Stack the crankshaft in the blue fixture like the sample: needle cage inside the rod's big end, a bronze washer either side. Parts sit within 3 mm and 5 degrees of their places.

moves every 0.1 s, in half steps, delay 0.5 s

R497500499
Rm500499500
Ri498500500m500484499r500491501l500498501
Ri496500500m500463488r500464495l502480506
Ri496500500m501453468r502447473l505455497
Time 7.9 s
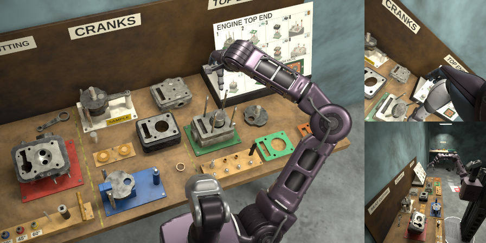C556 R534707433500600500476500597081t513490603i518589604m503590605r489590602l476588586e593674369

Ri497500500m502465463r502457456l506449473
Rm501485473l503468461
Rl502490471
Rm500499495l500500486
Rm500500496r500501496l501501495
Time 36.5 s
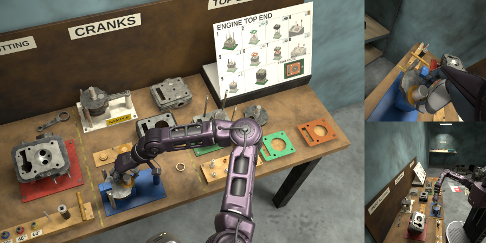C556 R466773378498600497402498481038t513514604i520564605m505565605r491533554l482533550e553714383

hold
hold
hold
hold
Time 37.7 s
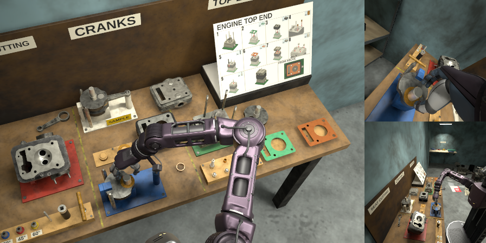C556 R468768379499600498402498481041t513513604i520566605m505566605r492534555l482533550e555713382

R593554548501510497500
R585572543501510497500
R575582540501508497500
R559582530501508497500e518520485
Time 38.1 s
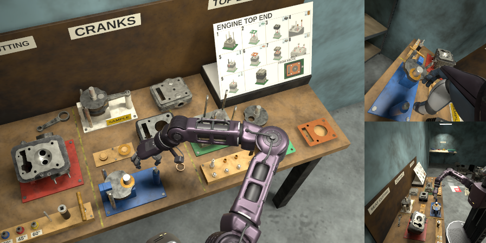C556 R485768389498600499401498488044t513511604i520567605m505568605r492534555l482533550e570715377

R544574523e508514493
R524558513502504499500e500508500
R508540504
R499522498
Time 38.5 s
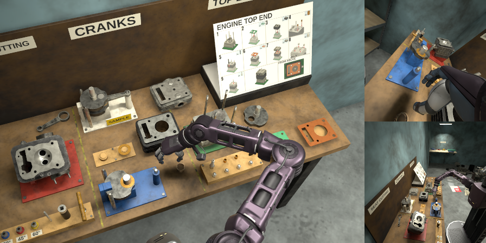C556 R503779398499600499400499495044t513511604i520567605m505568605r492534555l482533550e582722370

R497510497
hold
hold
hold
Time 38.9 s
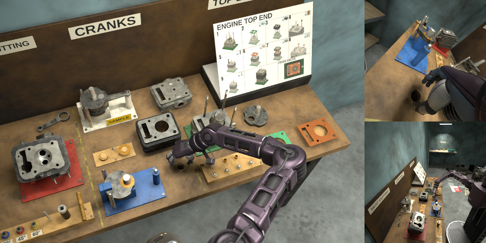C556 R511792402500600500400500498044t513511604i520567605m505568605r492534555l482533550e584725369

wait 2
R498504501
R498510501
R498516501
R498518501
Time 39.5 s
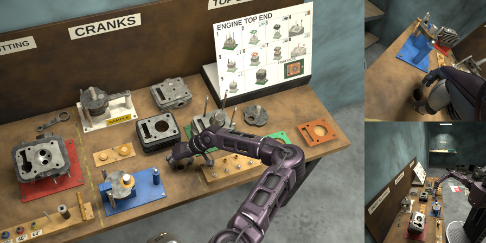C556 R511794402500600500400500498044t513511604i520567605m505568605r492534555l482533550e583726369

R499516498
R499510498
R499506498
hold
hold
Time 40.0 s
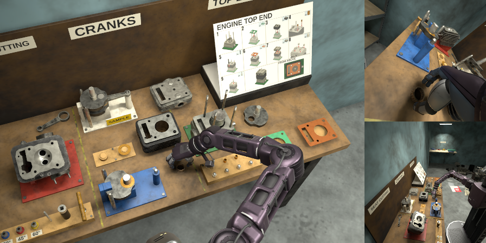C556 R510797402500600500400500499044t513511604i520567605m505568605r492534555l482533550e583726370

hold
hold
hold
hold
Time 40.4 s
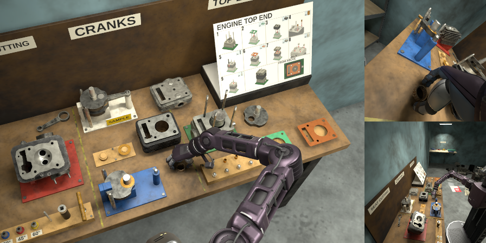C556 R510799402500600500400500498044t513511604i520567605m505568605r492534555l482533550e582727370

Rt500505500i500495500m500495500
hold
Rt500505500i500495500m500495500
Rt500504500i500495500m500495500
Rt500504500i500495500m500495500
Rt500504500i500494500m500495500
Rt500499500i500499500m500495500
Rm500494500
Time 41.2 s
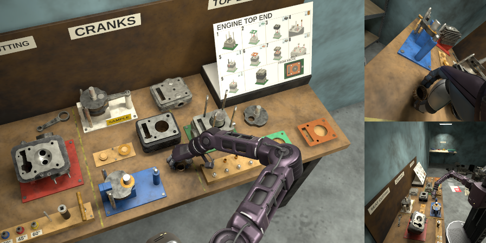C556 R510799402500600500400500498035t513515604i520563605m505563605r492534555l482533550e582727370

Rt500503499i500497499m500499499
Rt501509499i500495499m500499499r500500499l500500499
Rr500500497l501500498
Rt500507499
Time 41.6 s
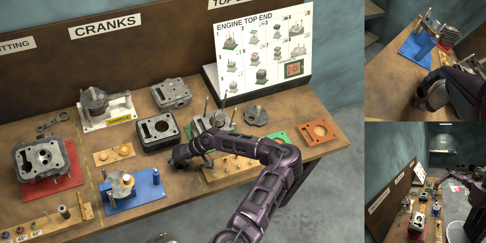C556 R510799402500600500400500498029t513517605i520559606m505558606r492534555l482533550e582727370

Rm500498499l501500498
Rr500501498
Rt501506499l500501498
hold
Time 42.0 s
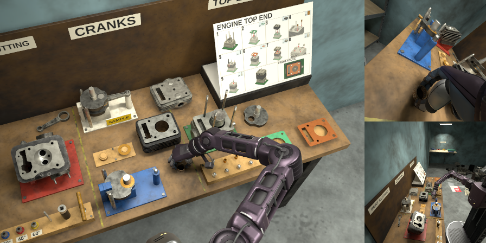C556 R510799402500600500400500498028t513517604i520558605m505557605r492534555l482533549e582727370

hold
R494480496502498499500t501507499r500501499
R489458491502496499500i499495499
R471430483500494500500r500501499l500500499
R455412475500490500500r500500499
